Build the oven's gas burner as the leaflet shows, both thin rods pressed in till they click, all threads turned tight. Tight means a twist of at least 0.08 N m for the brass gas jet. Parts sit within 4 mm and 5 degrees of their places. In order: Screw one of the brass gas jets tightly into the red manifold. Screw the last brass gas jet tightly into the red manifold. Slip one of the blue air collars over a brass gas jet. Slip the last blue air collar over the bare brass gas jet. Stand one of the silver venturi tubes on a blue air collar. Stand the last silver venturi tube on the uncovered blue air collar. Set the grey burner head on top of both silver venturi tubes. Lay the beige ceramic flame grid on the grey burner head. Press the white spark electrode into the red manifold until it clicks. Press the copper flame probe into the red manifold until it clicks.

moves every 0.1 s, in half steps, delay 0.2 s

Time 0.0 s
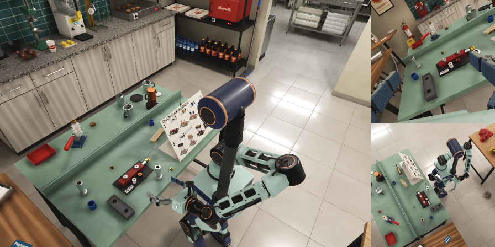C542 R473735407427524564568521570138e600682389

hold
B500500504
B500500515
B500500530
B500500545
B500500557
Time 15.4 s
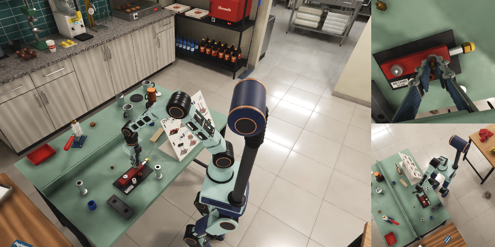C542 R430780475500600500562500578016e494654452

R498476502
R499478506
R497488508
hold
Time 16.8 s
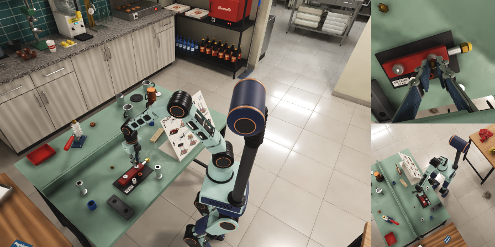C542 R430778475500600500563500578016e495654452

R500510500
R500508502
hold
hold
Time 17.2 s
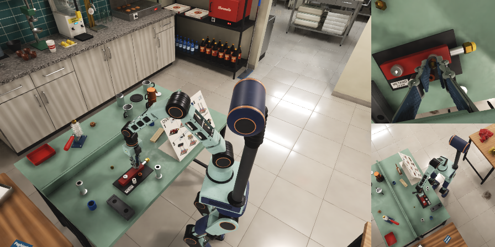C542 R430781474500600500562500578017e493655452

R500502502500546500500
R500502502500590500500
R502502502500606500500
R502502502500610500500
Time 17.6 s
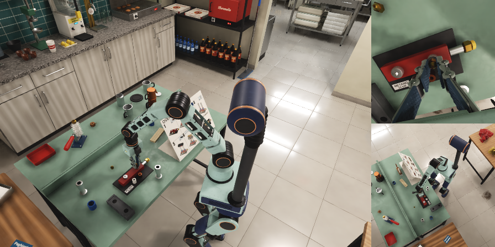C542 R430781474500600500566500575016e493655451

R502502502500608500500
R502502502498608500500e489510465
R502502502498608500500
R502502502500610500500
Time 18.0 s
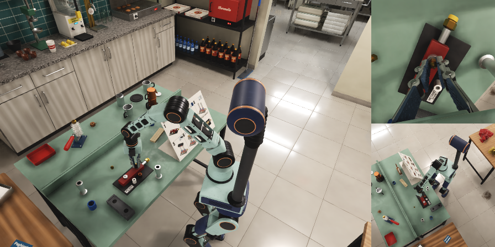C542 R430781474500600500600500496016e492656445

R502502502500608500500
R502502502500608500500e489514463
R504502501500610500500
R504502501498608500500
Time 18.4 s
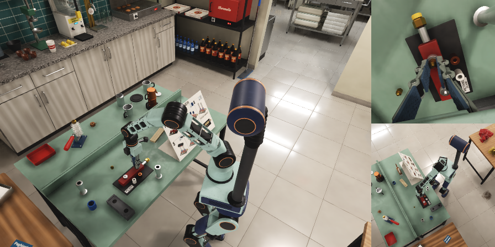C542 R430782474500600500567500425016e490658438

R504502501498608500500e487520463
R504502501500608498500
R504502501500610498500
R504502501498608500500
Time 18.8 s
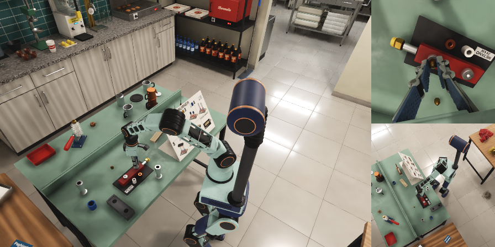C542 R430782474499600500492500400016e487661430

R504502501498610500500e487528461
R504502501498610498500
R504502499500608498500
R504502499500608500500
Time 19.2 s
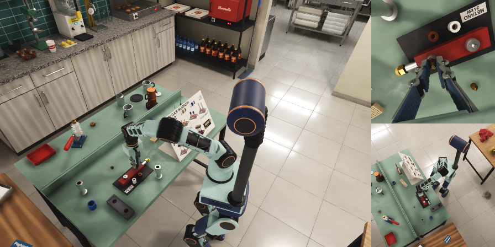C542 R430782475499600500422499438016e485666423

R504502499500610500500e487534465
R504502499498610500500
R504502499498608500500e488536469
R504502499498608500500
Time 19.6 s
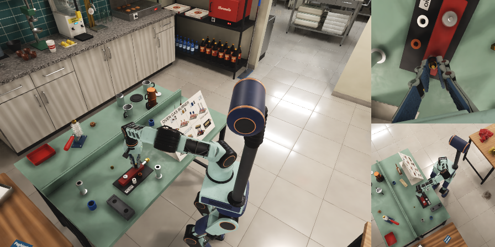C542 R430782475500600500401500513016e482672416

R504502499500608500500
R502502500500608498500e489536475
R502502500500608500500
R502502500500610500500e491536477
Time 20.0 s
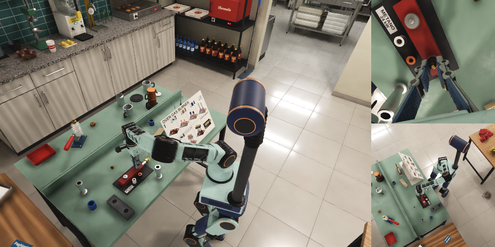C542 R430782474500600500441500581016e480679410

R502502502498608500500
R502502502500608500500e491536481
R502502502500608500500
R502502502500604500500e492532487
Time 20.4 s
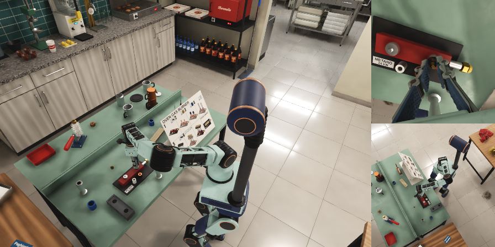C542 R430782474500600500518500598016e478686405

R502502502500564500500
R504502501500524500500
hold
hold
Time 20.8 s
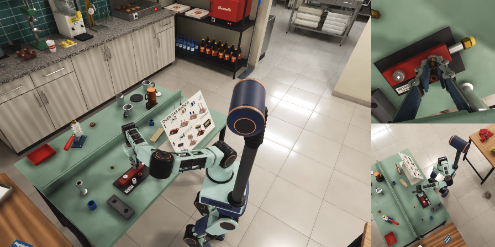C542 R430782474500600500575500566016e477692402

R504502501500500500513
hold
hold
hold
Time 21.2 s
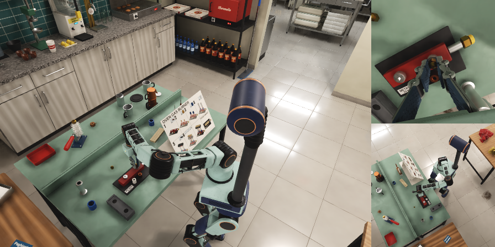C542 R430782474500600500576500565019e477692402

R498500500500492500500
R498500500500456500500
R500498500500418498500e504478512
R500498500500400498500
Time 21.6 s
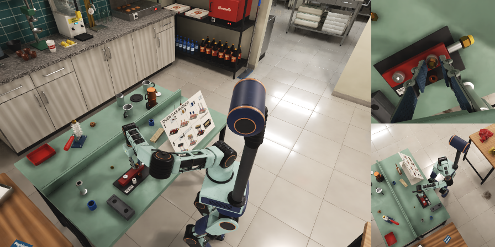C542 R430782475500600500575500566030e477692402

R500500500500396500500e506472513
R500500500500394500500
R500500500500394500500
R500500500500396500500e509470519
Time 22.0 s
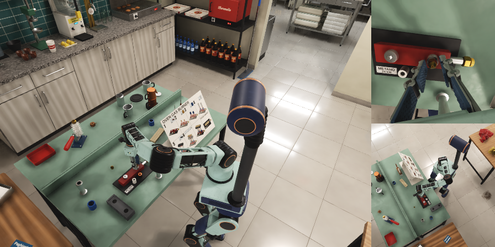C542 R430782475500600500516500599030e478687405

R500498500500398500500
R500500500500396500500e509472519
R498500500500396500500
R500500500502396500500
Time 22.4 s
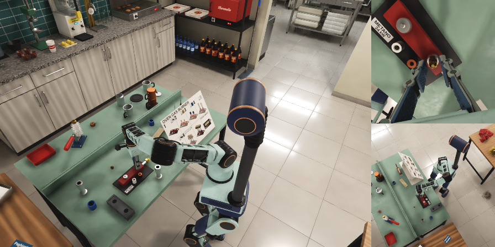C542 R430782475500600500441500581030e480680410

R500498500502396500500e511470525
R500500500500394500500
R500500500500396500500
R500498500500398500500e510474529
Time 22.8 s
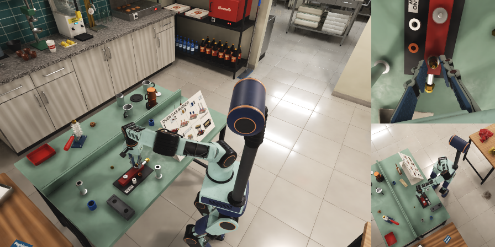C542 R430782475500600500403500525030e482673415

R500498500500396500500
R500500500500396500500
R500500500502396500500
R500500500502396500500e510482529
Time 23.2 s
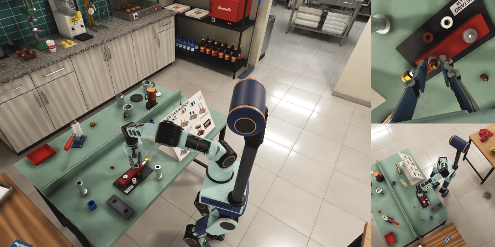C542 R430782475500600500414500449030e484667422

R500500500500396498500
R500500500500396498500
R498498500500398500500
R500500500500396500500e510484529
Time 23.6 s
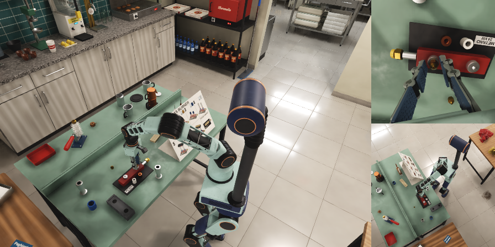C542 R430782474501600500485500401030e487662429

R500500500500396500500
R500500498500396500500
R500500500500396500500
R500500500502396500500e510490527
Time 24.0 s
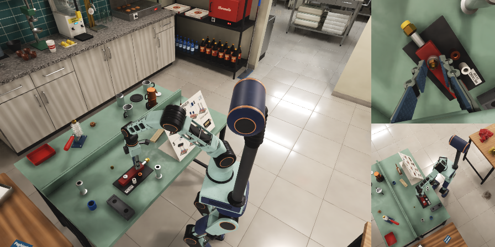C542 R430782475501600500559499419030e489659437

R500500500502396500500
R500500500500396500500
R500500502500396500500e508492529
R500500500500396500500
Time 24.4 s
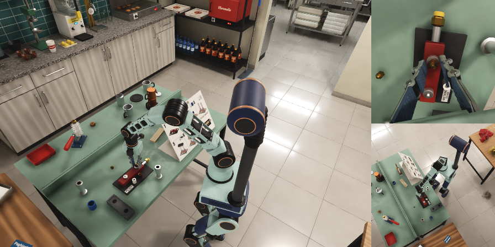C542 R430782474501600501599499485030e491656444

R500500498500404500500
R500500500500438500500
hold
hold
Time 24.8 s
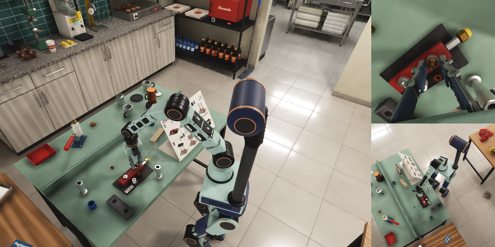C542 R430782474500600500582500557030e493655450

hold
R500500502500500500471
hold
hold
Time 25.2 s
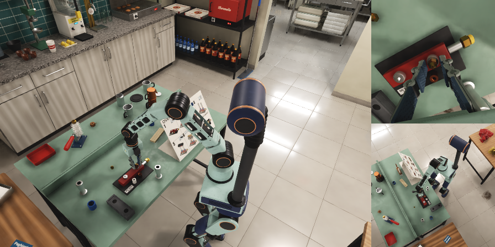C542 R430782474500600500576500565030e493655451

hold
hold
hold
R502500502500524500500
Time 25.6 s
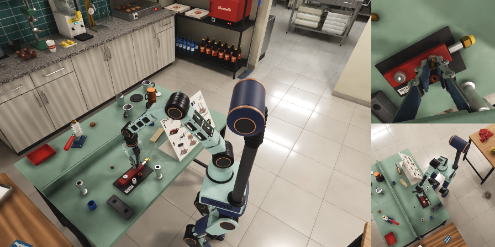C542 R430782474500600500576500565017e493655451

R502500502500566500500e495504476
R502500502500596500500
R502500502500604500500
R502500502498606500500
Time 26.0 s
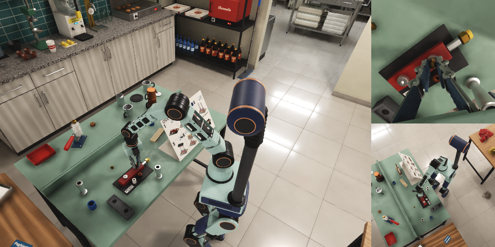C542 R430782474500600500584500554016e492655449

R502500502498608500500e491508465
R502500502500606500500
R502500502500606500500
R502500502500606500500
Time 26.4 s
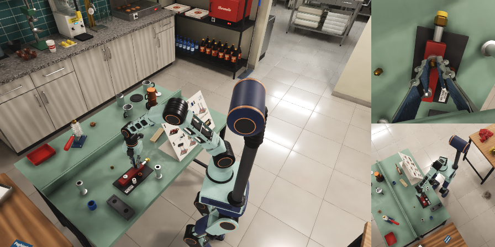C542 R430782474500600500596500471016e491657443

R502500502500604500500e489514463
R502500502500606500500
R502500502500606500500
R502500502500606500500e489520463
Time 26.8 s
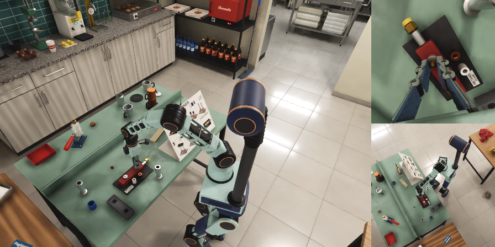C542 R430782474500600500547500412016e489659435

R502500502500606500500
R504500501498604500500
R504500501498604500500e489524463
R504500501500606500500
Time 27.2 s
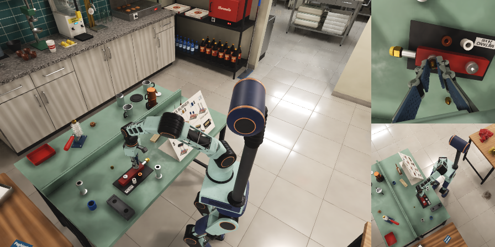C542 R430782474500600500470500404016e486663428

R504500501500606500500
R504500501500604500500
R504500501500604500500e487532465
R504500501500606500500
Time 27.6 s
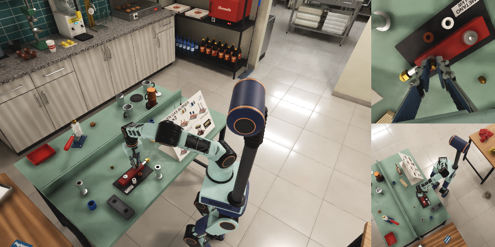C542 R430782474500600500412500453016e484668421

R504500501500606500500
R504500501500604500500e490532471
R504500501500606500500
R504500501500604500500e490534473
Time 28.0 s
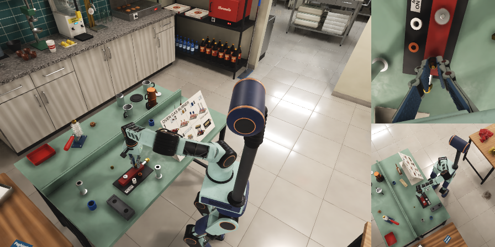C542 R430782474500600500404500529016e482674414

R504500501500604500500
R504500501500606500500
R504500501500606500500e491534479
R504500501500606500500
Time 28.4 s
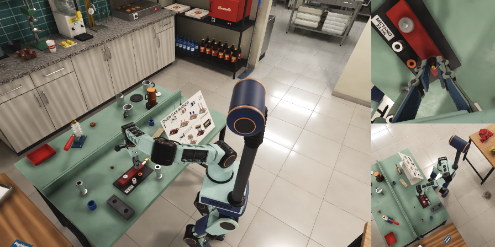C542 R430782474500600500453500588016e479681409

R504500501500604500500e491534481
R504500501500606500500
R504500501500606500500
R504500501500582500500e496524488
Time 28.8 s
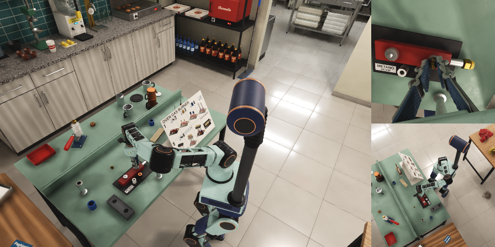C542 R430782474500600500529500596016e478688405

R504500501500538500500
R504500501500510500500
hold
hold
